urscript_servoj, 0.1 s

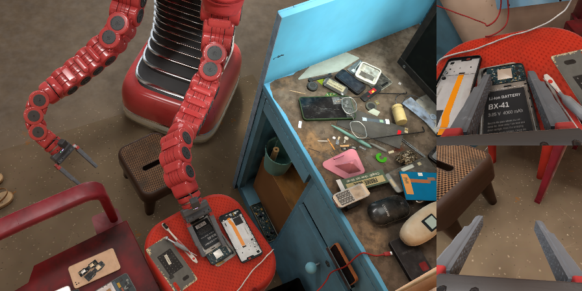R joints -2 19 15 5 -114 33 -105, 656 -125 4, 12 79 -60, 98 -20 -6, 80. L joints 13 22 -7 12 -50 -23 -138, 828 427 251, 55 69 -46, 77 -64 -5, 56. Torso joints 100. Camera 1273 486 1534, -52 -11 -85, -35 93 9
servoj([-0.0351, 0.3316, 0.2634, 0.0815, -1.9862, 0.5687, -1.8271]) # right
rq_move(0) # right
servoj([0.2348, 0.3832, -0.1137, 0.2132, -0.8744, -0.4044, -2.4013]) # left
rq_move(75) # left
set_torso([0.100])

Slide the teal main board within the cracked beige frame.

servoj([-0.0349, 0.3318, 0.2630, 0.0811, -1.9871, 0.5685, -1.8277]) # right
servoj([0.2125, 0.3955, -0.1052, 0.1947, -0.9051, -0.4072, -2.3944]) # left
rq_move(78) # left
